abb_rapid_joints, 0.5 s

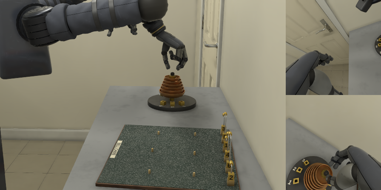R joints 105 36 -106 107 64 -90 107, 564 -173 153, -1 1 -100, 81 -58 -1, 22, tips 15 28 125, 24 65 125, 6 65 125, -10 40 66, -22 39 59. L joints 95 39 -74 122 66 -99 78, 484 105 248, 0 0 -100, -100 0 0, 96, tips 15 12 123, 21 -106 124, 4 -106 125, -13 -107 122, -28 -104 102. Torso joints 694. Base. Camera -248 -1460 491, 45 85 -29, 88 -47 0
T_ROB_R: MoveAbsJ [104.7,35.8,-105.8,106.5,64.5,-89.9,107.2], vmax, fine, tool0;
T_ROB_R: g_MoveTo 22.3;
T_ROB_R: Set_thumb [15.1,28.0,124.6];
T_ROB_R: Set_index [23.5,65.1,125.0];
T_ROB_R: Set_middle [5.9,65.5,125.3];
T_ROB_R: Set_ring [-9.6,40.1,65.9];
T_ROB_R: Set_little [-21.6,39.1,59.3];
T_ROB_L: MoveAbsJ [94.5,38.8,-73.5,122.3,66.3,-98.8,78.0], vmax, fine, tool0;
T_ROB_L: g_MoveTo 96.0;
T_ROB_L: Set_thumb [15.1,12.0,123.1];
T_ROB_L: Set_index [21.1,-105.7,124.2];
T_ROB_L: Set_middle [4.0,-106.2,125.3];
T_ROB_L: Set_ring [-12.5,-106.9,121.6];
T_ROB_L: Set_little [-28.1,-104.4,102.2];
Set_torso [694.4];
Set_base [0.0,0.0,0.0];

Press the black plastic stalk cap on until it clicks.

T_ROB_R: MoveAbsJ [103.2,35.1,-108.2,107.6,61.6,-88.6,110.3], vmax, fine, tool0;
T_ROB_R: g_MoveTo 22.1;
T_ROB_R: Set_thumb [15.2,27.9,123.9];
T_ROB_R: Set_index [23.5,65.2,125.0];
T_ROB_R: Set_middle [5.9,65.5,125.2];
T_ROB_R: Set_ring [-9.6,40.2,65.3];
T_ROB_R: Set_little [-21.3,39.0,58.8];
T_ROB_L: MoveAbsJ [94.3,38.9,-73.7,122.4,66.1,-98.7,78.1], vmax, fine, tool0;
Set_torso [696.0];
